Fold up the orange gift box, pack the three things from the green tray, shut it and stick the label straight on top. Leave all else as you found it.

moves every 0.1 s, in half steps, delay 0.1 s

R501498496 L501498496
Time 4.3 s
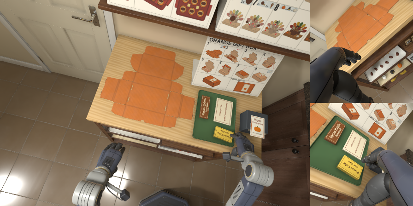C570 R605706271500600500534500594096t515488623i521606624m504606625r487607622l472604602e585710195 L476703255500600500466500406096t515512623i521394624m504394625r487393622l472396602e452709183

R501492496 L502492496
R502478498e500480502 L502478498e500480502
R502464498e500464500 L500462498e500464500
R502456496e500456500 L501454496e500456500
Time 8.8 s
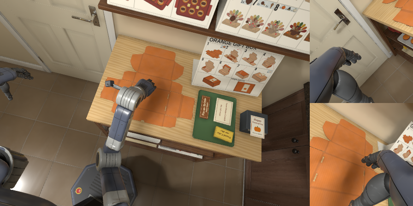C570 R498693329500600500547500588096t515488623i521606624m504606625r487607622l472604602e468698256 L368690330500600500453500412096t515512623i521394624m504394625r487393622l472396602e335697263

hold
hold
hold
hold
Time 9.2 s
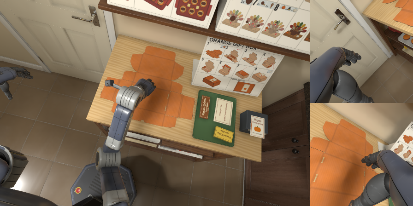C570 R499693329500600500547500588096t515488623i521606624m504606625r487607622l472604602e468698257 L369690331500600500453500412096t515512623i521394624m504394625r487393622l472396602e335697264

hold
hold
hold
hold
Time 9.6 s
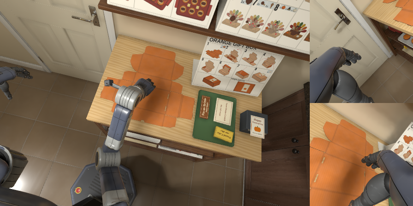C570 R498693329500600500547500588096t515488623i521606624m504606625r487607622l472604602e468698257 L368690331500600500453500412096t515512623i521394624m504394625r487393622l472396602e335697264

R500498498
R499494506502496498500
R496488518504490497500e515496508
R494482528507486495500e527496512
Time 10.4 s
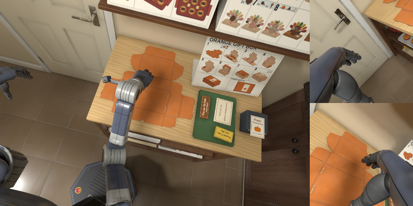C570 R497688339506600506533492594096t515488623i521606624m504606625r487607622l472604602e475696260 L368690331500600500453500412096t515512623i521394624m504394625r487393622l472396602e335697264

R497490552506472489500e565486514
R506502549504472488500e573484512
R516516544501474490500e578484506
R531528538497476492500e584480503
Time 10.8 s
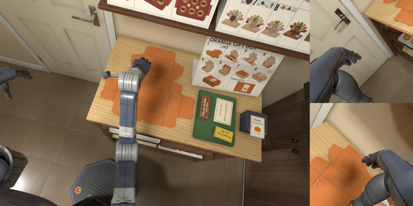C570 R496686351514598511512487598096t515488623i521606624m504606625r487607622l472604602e489692263 L368690331500600500453500412096t515512623i521394624m504394625r487393622l472396602e335697263

R548544530493482493500e585478499
R566554523490488497500e584478491
R581564511490492499500e585478485
R599568499488498500500e581478478
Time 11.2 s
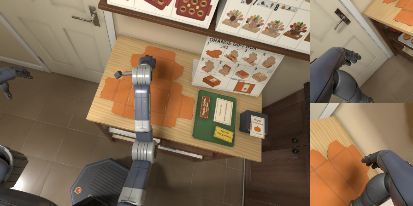C570 R506696359518598508497493600096t515488623i521606624m504606625r487607622l472604602e507687263 L368690331500600500453500412096t515512623i521394624m504394625r487393622l472396602e335697264

R613568486488504502500e576476478
R620564477489510505500e572476473
R621558469491514505500e564478470
R618550463493516505500e556480471
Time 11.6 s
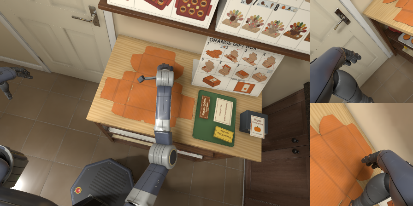C570 R530711357517598498499503600096t515488623i521606624m504606625r487607622l472604602e525682258 L368690331500600500453500412096t515512623i521394624m504394625r487393622l472396602e335697263

R610542462496516503500e546482474
R598532462496514501500e535484476
R579524464498514502500e531486482
R558516471498510502500e520488486
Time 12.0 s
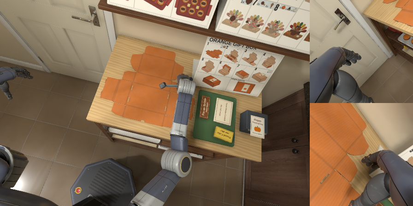C570 R554721350514599491511508599096t515488623i521606624m504606625r487607622l472604602e535678252 L368690331500600500453500412096t515512623i521394624m504394625r487393622l472396602e335697263

R535508480500506502500
R515502490
hold
hold
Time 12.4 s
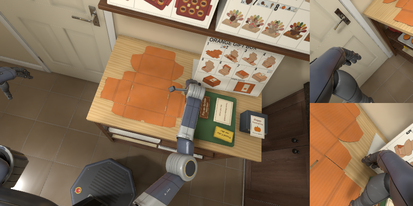C570 R563724346512599490516508598096t515488623i521606624m504606625r487607622l472604602e539677249 L368690331500600500453500412096t515512623i521394624m504394625r487393622l472396602e335697263

R498498498
hold
hold
R499496494
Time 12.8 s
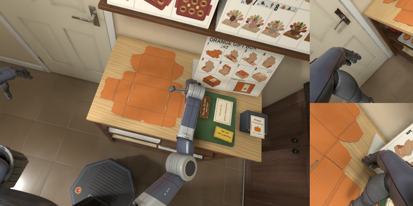C570 R563724346512599490516508598096t515488623i521606624m504606625r487607622l472604602e539677249 L368690331500600500453500412096t515512623i521394624m504394625r487393622l472396602e335697263

hold
hold
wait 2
L497504496500498500500
L489518493496496501500
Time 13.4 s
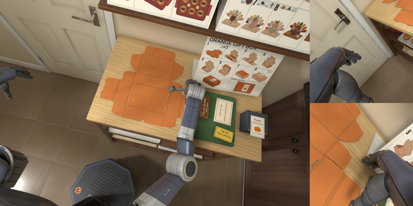C570 R563723345512599489516508598096t515488623i521606624m504606625r487607622l472604602e539677249 L368690331500600500453500412096t515512623i521394624m504394625r487393622l472396602e335697263

L479534487494494501500
L472548480492492501500
L467562474490490503500
L464576465485488504500e515530445
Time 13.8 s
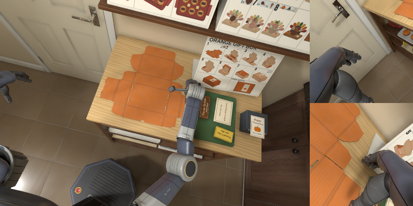C570 R563723345512599489516508598096t515488623i521606624m504606625r487607622l472604602e539677249 L364697329500600495457495410096t515512623i521394624m504394625r487393622l472396602e336701258

L465586457484486502500e522534438
L470594450484488502500e535542436
L479598443484488500500e547546435
L490600440484490498500e557546437
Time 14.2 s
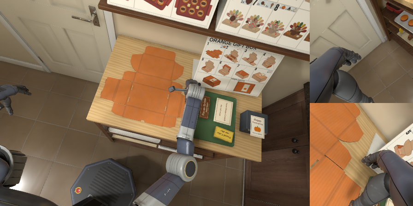C570 R563723345512599490516508598096t515488623i521606624m504606625r487607622l472604602e539677249 L356717319499599483466484407096t515512623i521394624m504394625r487393622l472396602e342710245

L504598440486492498500
L517592446488494498500
L530582454490496497500
L541572465495498495500
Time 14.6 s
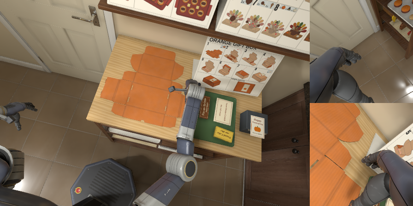C570 R563723345512599490516508598096t515488623i521606624m504606625r487607622l472604602e539677249 L357739306503596472472474407096t515512623i521394624m504394625r487393622l472396602e358720231

L547558482499500496500e590534490
L547542498502502496500e590530508
L545528512506502499500e584526519
L541516526510502501500e579520528
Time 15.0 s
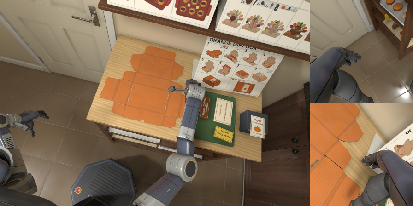C570 R563723345512599490516508598096t515488623i521606624m504606625r487607622l472604602e539677249 L367753302506596471471474408096t515512623i521394624m504394625r487393622l472396602e378728228

L532502534514502502500e570516537
L523490541516502504500e561512544
L512482544515502506500e550508547
L504478545515502508500
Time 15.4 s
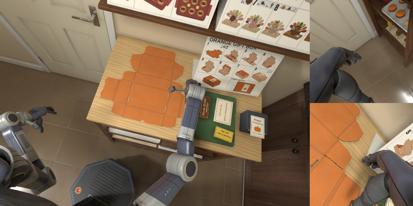C570 R563723345512599490516508598096t515488623i521606624m504606625r487607622l472604602e539678249 L374754310504598480471482406096t515512623i521394624m504394625r487393622l472396602e393732236

L499476542515500510500
L493474535513500510500e523500539
L492476529509500507500e516500534
L491480521507498505500
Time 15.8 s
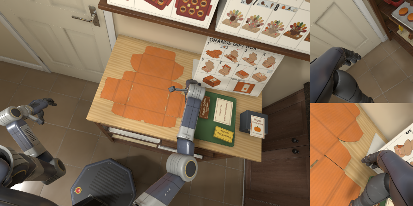C570 R563723345512599490516508598096t515488623i521606624m504606625r487607622l472604602e539677249 L374749320497600491471490405096t515512623i521394624m504394625r487393622l472396602e401732246

L494488511505500505500
L498494504
hold
hold
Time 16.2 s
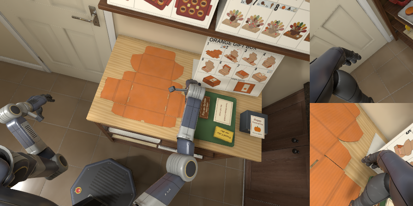C570 R563723345512599490516508598096t515488623i521606624m504606625r487607622l472604602e539677249 L372746324494600495471493404096t515512623i521394624m504394625r487393622l472396602e402732249

hold
hold
hold
L499498496
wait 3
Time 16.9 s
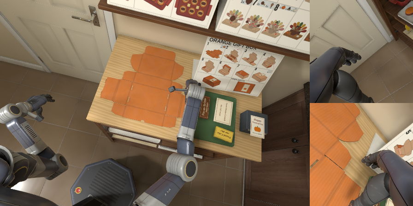C570 R563723345512599490516508598096t515488623i521606624m504606625r487607622l472604602e539677249 L372746324494600495471493404096t515512623i521394624m504394625r487393622l472396602e402732249

L502500500
L507498505502502498500
L515496512502504496500
L525494521505504495500
L538490531507506491500e502500514
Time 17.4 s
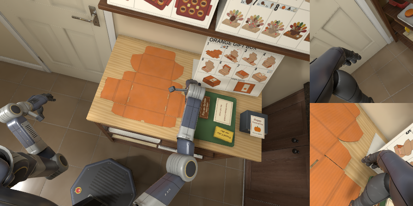C570 R563723345512599490516508598096t515488623i521606624m504606625r487607622l472604602e539677249 L374746325495600496470494405096t515512623i521394624m504394625r487393622l472396602e403732250

L549486539507510489500e501498520
L559480546509512489500e505496525
L570476551510514487500e506496529
L580470555512516485500e506496535
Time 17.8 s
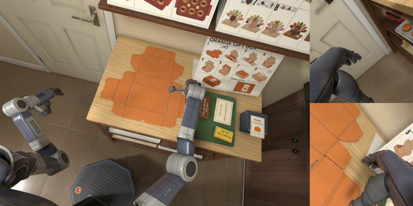C570 R563723345512599490516508598096t515488623i521606624m504606625r487607622l472604602e539677249 L385743335503600501463502407096t515512623i521394624m504394625r487393622l472396602e403731254

L586462555512518483500e505494537
L592454556512518485500e505490541
L598450555512520485500e502488545
L602446550512522485500e500488546
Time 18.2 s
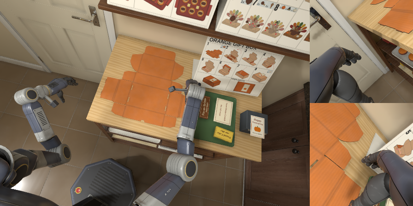C570 R563723345512599490516508598096t515488623i521606624m504606625r487607622l472604602e539677249 L405735348514599508452514413096t515512623i521394624m504394625r487393622l472396602e404730263

L605440544512522487500e498486550
L606440538511522491500e495482552
L603442532511522493500e491480553
L598444523509522495500e489476555
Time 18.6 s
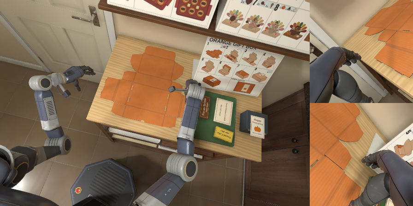C570 R563723345512599490516508598096t515488623i521606624m504606625r487607622l472604602e539678249 L429722359525596513440525424096t515512623i521394624m504394625r487393622l472396602e404726274

L593450516508522499500e485474555
L587458511506522503500e481470554
L578468508503518504500e479468554
L566478505503516508500e477466550
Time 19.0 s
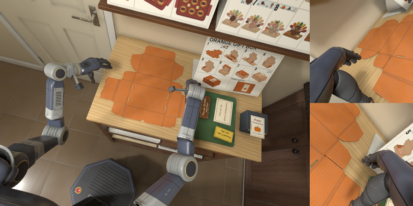C570 R563723345512599490516508598096t515488623i521606624m504606625r487607622l472604602e539678248 L450711363527595513428529437096t515512623i521394624m504394625r487393622l472396602e400720286

L556490501503514510500e476464547
L544500502500510512500e472462545
L532510502498508516500e472460543
L520516505500506518500e473460539
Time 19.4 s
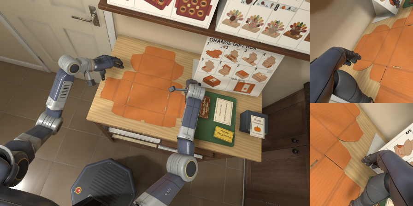C570 R563723345512599490516508598096t515488623i521606624m504606625r487607622l472604602e539678248 L463709365520597511419523446096t515512623i521394624m504394625r487393622l472396602e395712297

L509524505500502518500e471460535
L499528508498500518500e472460531
L491528511498498518500e474462527
L484528514498496516500e477464523
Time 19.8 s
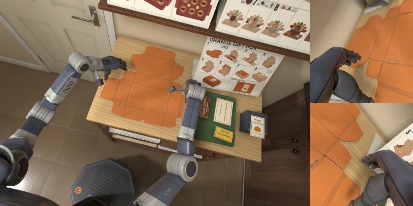C570 R563723345512599490516508598096t515488623i521606624m504606625r487607622l472604602e539678248 L465715366505599509415509448096t515512623i521394624m504394625r487393622l472396602e388703305

L478528513498496516500e479466519
L474526513498496514500e482470516
L476522511498494512500e484472514
L476518511501494510500e488476513
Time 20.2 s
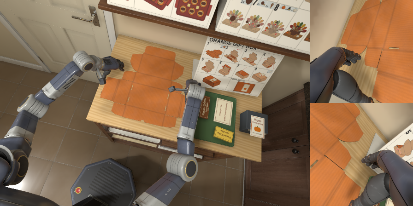C570 R563723345512599490516508598096t515488623i521606624m504606625r487607622l472604602e539678248 L460721370493599507417498445096t515512623i521394624m504394625r487393622l472396602e383696309

L481514508501496508500e493482509
L485508504499498506500e497488506
L490504501499498504500e499492504
hold
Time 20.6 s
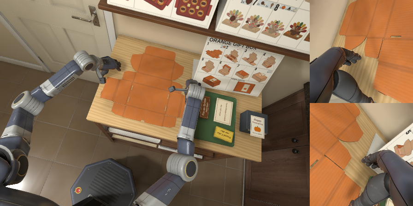C570 R563723345512599490516508598096t515488623i521606624m504606625r487607622l472604602e539678248 L456725372486599506419492442096t515512623i521394624m504394625r487393622l472396602e380692311

hold
L500498498
hold
R499500496t500502501i500498501m500498500r500498500l500498501 L500500498t500498501i500502501m500502500r500503500l500502501
R499522494t500510501i500490501m500489500r500489500l500492504 L501518496t500490501i500510501m500511500r500511500l500508504
R499548492498496498500t500505501i500495501m500499500r500495500l500497502 L499542492t500495502i500503501m500501501r500505500l500503502
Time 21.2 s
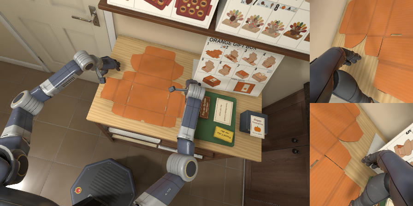C570 R563723345512599490516508598096t515488623i521605624m504606625r487606622l472604603e539678248 L455725372485599506419491442096t515512623i521395624m504394625r488394622l472396603e380692311

R497558490t500513502i500493501m500495500r500493500l500495502 L499552492i500501500m500501500l500499499
R495554493500502500500t500504500i500496500m500495500r500496500l501500500 L499546494t500495500i500504500m500504500r500504500l500501500
R493544493502506500500m500495500l500499500 L499538496t500496500i500505500m500503499r500505500l500501501
R493532495502510500500t500499500i500501500m500499500l500498501 L499530496i500504500m500504500r500504500l500504503
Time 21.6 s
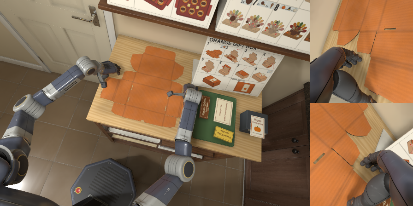C570 R563735344513599489516509598080t515501625i521595626m504598625r488596622l472598606e538683248 L455735371485599506419491442089t515505625i521402626m504400626r488401622l472400604e380697308

R495518495500508500500t500516501i500493501m500495500 L499516496t500496500i500502500
Rt501528499i500488501m500492500 L499514496t500481501i500509501m500506500r500501500
Rt501525498i500486500 Lt501468499i500518502m500509500
R501514496t500485499i501501499m500503500 Lt500505499i501502500m500501500
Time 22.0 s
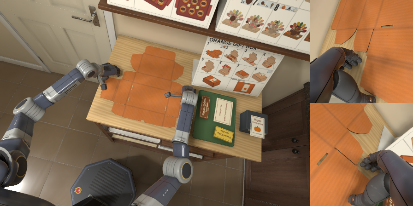C570 R562738344513599490520507598062t515515626i520593626m504591625r488595622l472596607e537685247 L455738371486599508419493442076t515495625i520404625m504405626r488405622l472406607e380699306

Rm500505500
Ri501505500
Ri501504500 Li502501500
R495508491 L497506492
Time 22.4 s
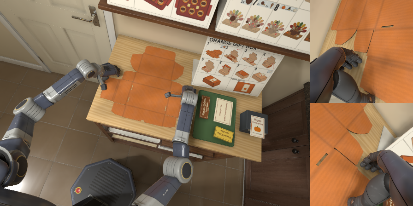C570 R562738344513599491520507598077t515502625i520593625m504594625r488595622l472596607e537685247 L455738371487599508419494442078t515498625i520404625m504406626r488405622l472406607e380699306

R486502484i502502500 L496500485
R482500480i502501500 L494500483i502504501
R485500476496498501500e512504483 L490500485i502505501
R484500470496496499500i502497500 L486500486498502504500e490494501
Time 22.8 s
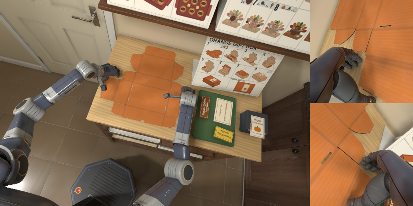C570 R560738342512599490520507598081t515500625i521598625m504594625r488595622l472596607e539687244 L455738370486599507419493441081t515500624i521403625m504406625r488405622l472406607e379700305

R481500463498494500500 L484500486i501505501
R479502461498494502500i501496501 L482502486498502502500i500505501
R481502461498494502500i500496501 L482502486i500505501
R481502461498494500500 L482502486
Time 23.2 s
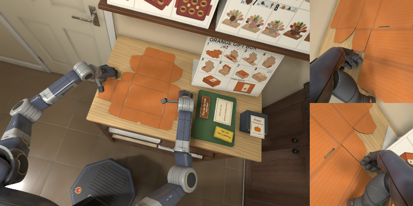C570 R556738336513599490517508598080t515500625i522597625m504594625r488595622l472596607e543691237 L452738367486599507419492442079t515500624i522405625m504406625r488405622l472406607e376700304

R479502461498494500500i500495501 L482502486500502502500
R479502461498494502500 L482502484i500503500
R481502463498494502500i500495501 L484502484498502502500
R479502463496492499500 L484502486i499502500
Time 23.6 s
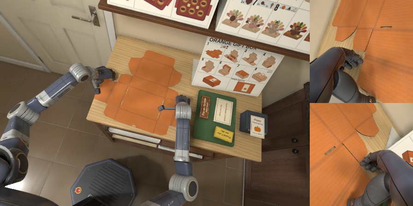C570 R552738328513599491513507599079t515500625i522595625m504594625r488595622l472596607e544696229 L448738365486599508418493443078t515500624i522407626m504406625r488405622l472406607e372702302

R479502461496492499500 L484502486
R479502461498494502500i500497500e506510472 L484502484500502502500
R479502461498494502500 L484502484i500501501
R477502461498494500500 L484502486498502502500
